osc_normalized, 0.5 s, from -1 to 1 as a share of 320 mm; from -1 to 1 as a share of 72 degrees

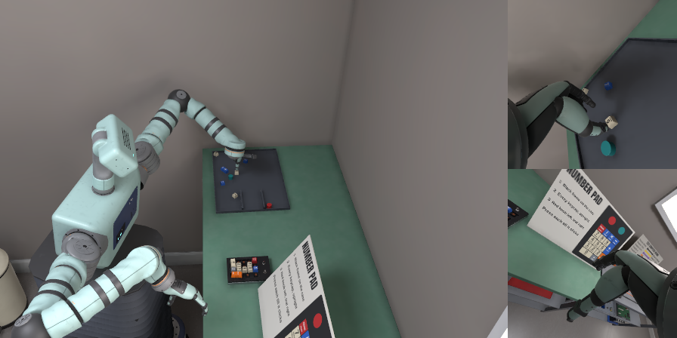R 420 -281 224, 0 0 -100, 100 0 0, 81, tips 13 -10 103, 18 89 104, 3 90 105. L 358 557 55, -1 5 -100, 28 -96 -6, 22, tips 12 -15 105, 12 -63 105, 6 -36 62. Camera 722 -985 1331, -14 76 -63, 98 21 3

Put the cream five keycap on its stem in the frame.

[0.001, 0.000, 0.000, 0.000, 0.000, 0.000, -1.00, 0.000, 0.000, 0.000, 0.000, 0.000, 0.000, 0.000, 0.000, 0.000, 0.000, -0.008, -0.107, 0.000, 0.000, 0.000, 0.85, 0.000, -0.032, 0.000, 0.000, 0.035, 0.000, 0.000, 0.000, 0.000]
